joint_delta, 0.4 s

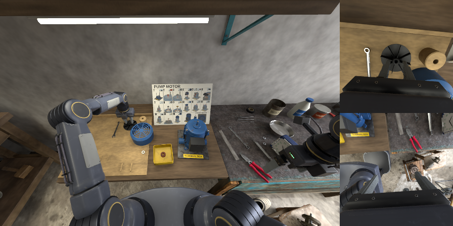R joints -28 -40 -24 115 -36 104 1, 173 -380 1172, 0 0 -100, 0 -100 0, 104. L joints 11 54 9 66 -31 62 9, 602 276 913, 0 0 -100, 0 -100 0, 33. Torso joints 561. Base. Camera 52 -3 1576, 69 -2 -73, -3 -100 0

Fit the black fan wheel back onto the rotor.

L502512497500498487502500 B500500500
